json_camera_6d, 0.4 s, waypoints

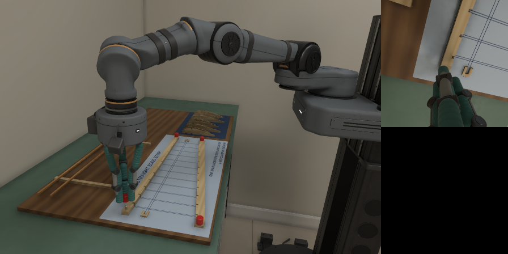R -149 153 625, -4 94 34, 66 -22 71, 14. Base. Camera 1224, 4 -94 -34
{"arm": {"position": [-0.149, 0.153, 0.625], "rotation": [-0.747, -0.254, 0.614, 0.663, -0.223, 0.714], "gripper": 0.014}, "base": [0.000, 0.000, 0.000]}

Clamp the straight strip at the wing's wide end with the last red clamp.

{"arm": {"position": [-0.149, 0.157, 0.626], "rotation": [-0.746, -0.259, 0.613, 0.664, -0.219, 0.715], "gripper": 0.008}, "base": [0.000, 0.000, 0.000]}
